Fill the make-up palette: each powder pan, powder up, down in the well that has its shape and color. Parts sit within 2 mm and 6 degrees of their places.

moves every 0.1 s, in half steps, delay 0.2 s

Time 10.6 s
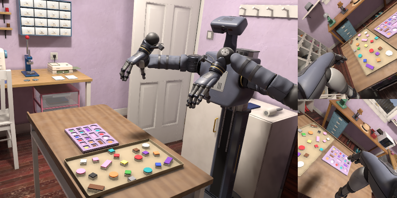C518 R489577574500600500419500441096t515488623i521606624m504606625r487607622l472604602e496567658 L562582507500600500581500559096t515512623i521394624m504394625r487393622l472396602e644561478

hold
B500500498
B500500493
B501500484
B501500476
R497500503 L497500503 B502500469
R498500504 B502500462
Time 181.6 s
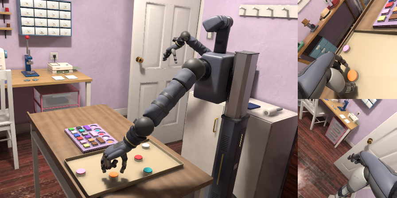C518 R547577742500600500426500567096t515488623i521606624m504606625r487607622l472604602e631567752 L479645468500600500599500511032t515485625i515419625m506457574r490460566l478461559e551548507

L500512500t500499500i500502500m499500500r499500500l501500500
Li500499500m500500501r500500501
Lm500500501r500500501
hold
hold
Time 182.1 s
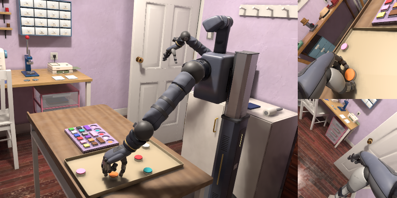C518 R547577742500600500426500567096t515488623i521606624m504606625r487607622l472604602e631567752 L479649468500600500599500511028t515483624i515424625m506457574r490460566l479461559e551551507

Lt500495500i500504500
Lt500494500i500505500
Lt500494500i500505500
Lt500495500i500505500
Lt500495500i500505500
Lt500498499i500502499
Lt501494499i501506499m500500498r500500498l500500499
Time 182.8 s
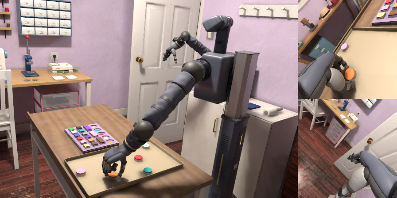C518 R547577742500600500426500567096t515488623i521606624m504606625r487607622l472604602e631567752 L479649468500600500599500511020t515477625i515428626m506457574r490460566l479461559e551551507

Lt501489498i501510498m500500497r500500497l500500497
L500498500t501489498i501511498m500500497r500500497
L500484500t501488497i501512497m500500497r500500497l501500497
L499468506m500500497r500500497
L496460524i501512498m500500497r500500497l501499498
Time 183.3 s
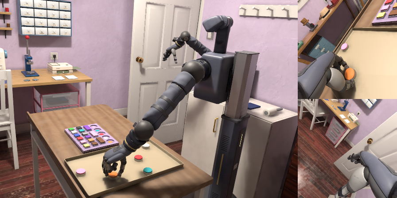C518 R547577741500600500426500567096t515488623i521606624m504606625r487607622l472604602e631567752 L479649468500600500599500511019t515476625i515429625m506457571r490460563l479461557e551551507

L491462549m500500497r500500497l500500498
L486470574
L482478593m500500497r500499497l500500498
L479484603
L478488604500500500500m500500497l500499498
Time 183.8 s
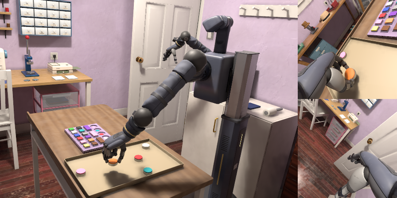C518 R548577742500600500426500567096t515488623i521606624m504606625r487607622l472604602e631567752 L477640480500600500599500511019t515476624i515429625m506457567r491460559l479461554e551539509

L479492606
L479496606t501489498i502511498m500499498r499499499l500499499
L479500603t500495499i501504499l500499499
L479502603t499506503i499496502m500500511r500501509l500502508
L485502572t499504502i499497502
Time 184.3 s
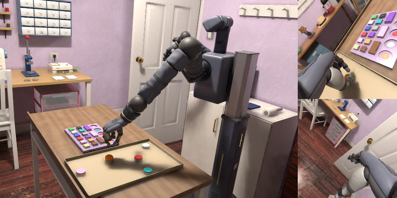C518 R548577742500600500426500567096t515488623i521606624m504606625r487607622l472604602e631567752 L471637509500600499599500511001t516465622i517441623m506456563r490459557l478459551e546528515

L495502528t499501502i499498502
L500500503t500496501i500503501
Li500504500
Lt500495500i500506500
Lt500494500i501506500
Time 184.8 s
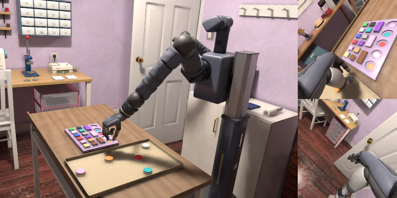C518 R547577741500600500426500567096t515488623i521606624m504606625r487607622l472604602e631567752 L469638521500600500599500511003t515466625i516439626m506456574r490460566l478461559e541526518

Li501506500
L502496490t500510500i499491500
L503490472t500520500i499481500
L503488451t500522499i499478499
L505494434
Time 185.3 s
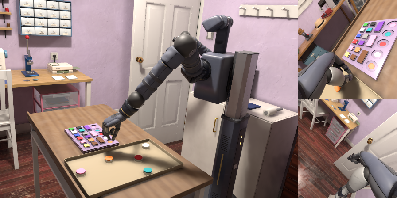C518 R547577742500600500426500567096t515488623i521606624m504606625r487607622l472604602e631567752 L469637520500600500599500511002t515465625i516441626m506456574r490460566l478461559e541526518

L507506427
L505518425
L506528438
L504532458
L502530477
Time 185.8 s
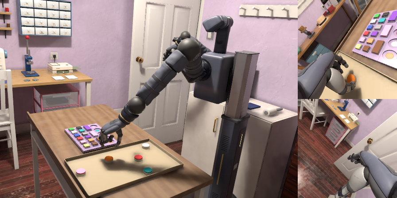C518 R548577742500600500426500567096t515488623i521606624m504606625r487607622l472604602e631567752 L471638502500600500599500511030t515484624i515422625m506456574r490460566l478461559e545529515

L501524492
L500514500
hold
L500500500
hold
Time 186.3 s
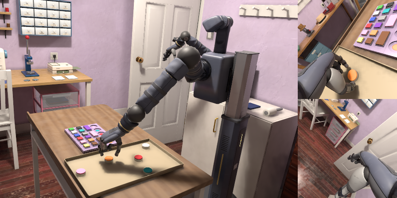C518 R547577742500600500426500567096t515488623i521606624m504606625r487607622l472604602e631567752 L471645497500600500599500511030t515484624i515422625m506456574r490460566l478461559e545537511

hold
L500514500
L497526500
L497522500
L499512498
L500504500
hold
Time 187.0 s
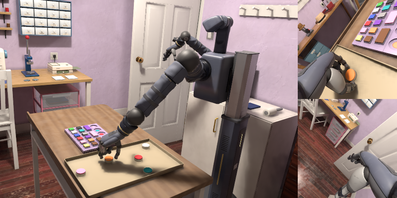C518 R547577741500600500426500567096t515488623i521606624m504606625r487607622l472604602e631567752 L470649497500600500599500511030t515484624i515422625m506456574r490460566l478461559e545540510

hold
hold
Lt500496500i500504500
Lt500495500
Li500504500
Lt500497500i500504500
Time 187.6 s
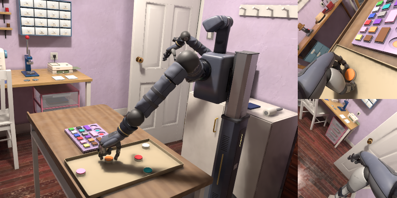C518 R547577741500600500426500567096t515488623i521606624m504606625r487607622l472604602e631567752 L470649497500600500599500511027t515482624i515424625m506456574r490460566l478461559e545541510

Lt500497500i500504500
Li500504500
Lt499500500i500501500
Lt500496499i500504499m500500499r500500499l501499499
Lt501491498i501508498m500500497r500500497l501499497
Lt501489498i501510498
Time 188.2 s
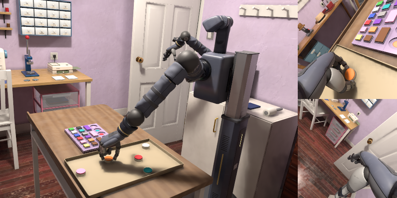C518 R547577742500600500426500567096t515488623i521606624m504606625r487607622l472604602e631567752 L470649497500600500599500511022t515479624i515428625m506456574r490460566l478461559e545541510

L500498500i501510498m500500497r500500497l501500497
L500484500m500500497r500500497l500500498
L501468504t501490498m500500497l500500498
L498460520m500500497r500500497l500500498
L495460538
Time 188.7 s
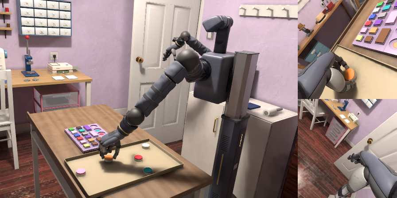C518 R547577741500600500426500567096t515488623i521606624m504606625r487607622l472604602e631567752 L470647497500600500599500511020t515478624i515430625m506456569r491460561l479460555e545540511

L492466562m500500497r500499497l500499498
L490476581
L490486591m500500497l500499498
L492492593r499499499
L489498593
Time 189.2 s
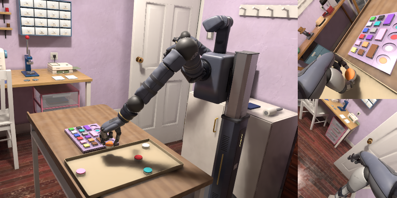C518 R547577742500600500426500567096t515488623i521606624m504606625r487607622l472604602e631567752 L468638515500600500599500511020t515478624i515430625m506456565r491459557l479459552e542528517

L489504590m500499499r499499499l500499499e463494518
L492512575
L494518555
L496518529r500499499
L499516508
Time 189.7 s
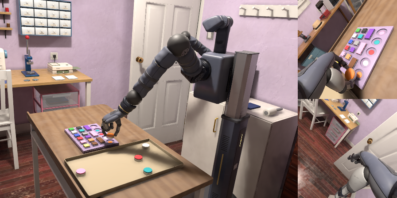C518 R547577742500600500426500567096t515488623i521606624m504606625r487607622l472604602e631567752 L466640536500600500599500511020t515478624i515430625m506455563r490458556l478458551e534527520

L500510500
L500506500
hold
hold
hold
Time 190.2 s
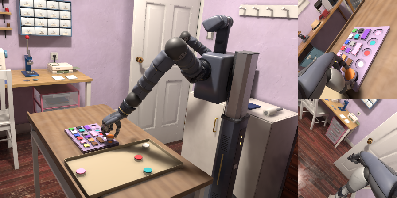C518 R547577742500600500426500567096t515488623i521606624m504606625r487607622l472604602e631567752 L466643538500600500599500511020t515478624i515430625m506455563r490457556l478458551e532530519

L502508499
L502516499
L502516499
L502512499
L500510500
L500508500
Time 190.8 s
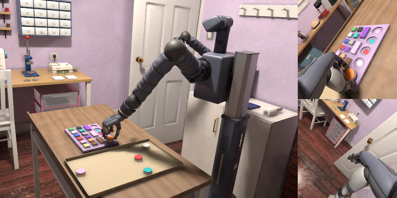C518 R547577742500600500426500567096t515488623i521606624m504606625r487607622l472604602e631567752 L466645537500600500599500511020t515478624i515430625m506455563r490457556l478458551e532532518

hold
L500502500
hold
hold
Lt501492499i501507499
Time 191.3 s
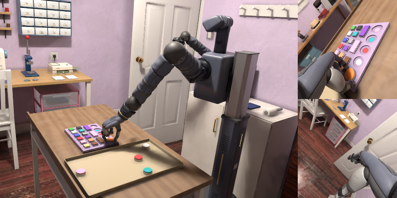C518 R547577742500600500426500567096t515488623i521606624m504606625r487607622l472604602e631567752 L466647537500600500599500511020t515478624i515430625m506455563r490457556l478458551e532534518

L500498500t500497500i500503500
L500496500t500501500i500499500
L502496499t500502500i500498500
L502492499t500502500
L500486500
L500474500i500499500m500501502r500501502l500501501
L504466502t500501500i500498500m500501506r500501504l500502504
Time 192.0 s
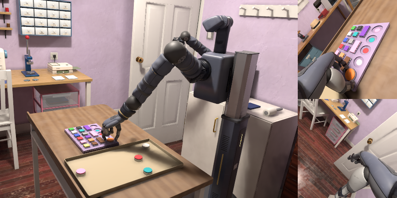C518 R547577742500600500426500567096t515488623i521606624m504606625r487607622l472604602e631567752 L466646537500600500599500511024t515480624i515427625m506455563r490457556l478458551e532533518

L526468499500506500500m500502507r500502507l501502506
L551474496500512500500t500501500m500501507r500501506l500500504
L577482493500516500500m500500505l500500502
L593490490500520500500r500500502l500500502
L599496490502522499500m500499502r500500502
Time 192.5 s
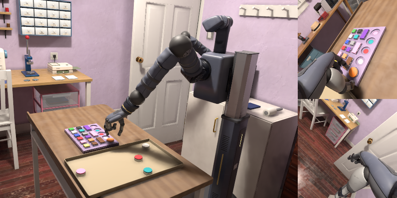C518 R547577742500600500426500567096t515488623i521606624m504606625r487607622l472604602e631567752 L472639537500600500600500506025t515481624i515425625m506457570r490460562l478460556e539526518

L600502492502522499500r500500502
L600510492500522500500r500500502l501500501
L593514493500522500500l501500501
L567516493502516499500e560512500
L539518496500510497500l500501501e518502500
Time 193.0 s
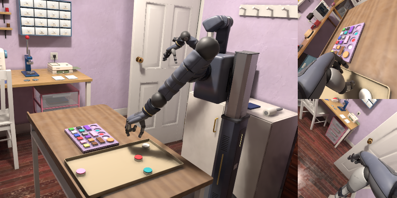C518 R547577742500600500426500567096t515488623i521606624m504606625r487607622l472604602e631567752 L498638534499600500599501487025t515481624i515425625m506456574r490460565l478460558e567527513

L524518498499506498500e500500500
L520516499500506500500e497500500
L514516498e493504498
L506514498e491508495
Le495506497
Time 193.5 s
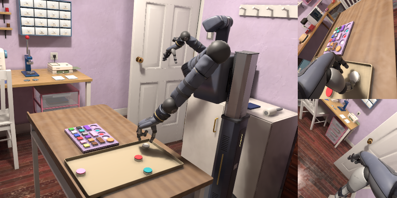C518 R547577742500600500426500567096t515488623i521606624m504606625r487607622l472604602e631567752 L510643534500600500597500477026t515481624i515425625m506456574r490460566l478461559e575529513

hold
hold
hold
L498514501t500503500i500498500
L496526501
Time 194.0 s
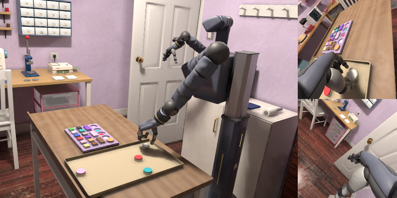C518 R547577742500600500426500567096t515488623i521606624m504606625r487607622l472604602e631567752 L510645533500600500597500476026t515481624i515425625m506456574r490460566l478461559e574530512

L497524500i500498500
L499514498
hold
hold
hold
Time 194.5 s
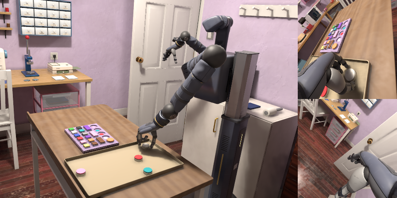C518 R547577741500600500426500567096t515488623i521606624m504606625r487607622l472604602e631567752 L510649533500600500597500476029t515484624i515423625m506456574r490460566l478461559e571533510

hold
Lt500496500i500504500
Lt500495500
Lt500495500i500504500
Lt500496500i500504500
